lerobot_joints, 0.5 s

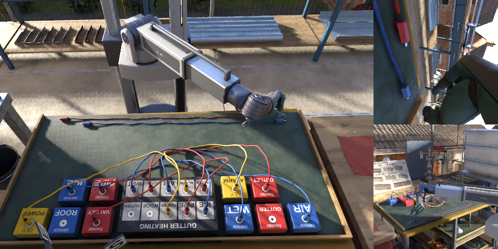R joints -37 92 185 60 -93 -157, 484 558 82, 7 80 -60, -100 6 -4, 8, tips 15 29 122, 15 66 123, 6 36 87, -8 32 78, -18 32 70. Torso joints 575. Base. Camera 1169 144 849, -64 3 -77, 6 100 0
{"j1.pos": -36.9, "j2.pos": 92.1, "j3.pos": 185.4, "j4.pos": 59.9, "j5.pos": -92.8, "j6.pos": -156.7, "grip.pos": 8, "thumb_x.pos": 15.2, "thumb_y.pos": 28.8, "thumb_z.pos": 122.2, "index_x.pos": 15.3, "index_y.pos": 66.5, "index_z.pos": 122.8, "middle_x.pos": 6.2, "middle_y.pos": 36.3, "middle_z.pos": 86.6, "ring_x.pos": -8.4, "ring_y.pos": 31.5, "ring_z.pos": 78.3, "little_x.pos": -18.0, "little_y.pos": 32.3, "little_z.pos": 70.4, "t1.pos": 575.3, "forward.pos": 0.0, "left.pos": 0.0, "turn_left.pos": 0.0}

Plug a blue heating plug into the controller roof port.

{"j1.pos": -37.1, "j2.pos": 88.6, "j3.pos": 191.8, "j4.pos": 59.4, "j5.pos": -92.5, "j6.pos": -160.4, "grip.pos": 9, "thumb_x.pos": 15.3, "thumb_y.pos": 28.7, "thumb_z.pos": 122.2, "index_x.pos": 15.5, "index_y.pos": 67.2, "index_z.pos": 123.1, "middle_x.pos": 6.7, "middle_y.pos": 35.9, "middle_z.pos": 86.6, "ring_x.pos": -8.3, "ring_y.pos": 31.3, "ring_z.pos": 77.7, "little_x.pos": -17.5, "little_y.pos": 32.0, "little_z.pos": 70.3, "t1.pos": 575.4, "forward.pos": 0.2, "left.pos": -0.2, "turn_left.pos": 0.0}
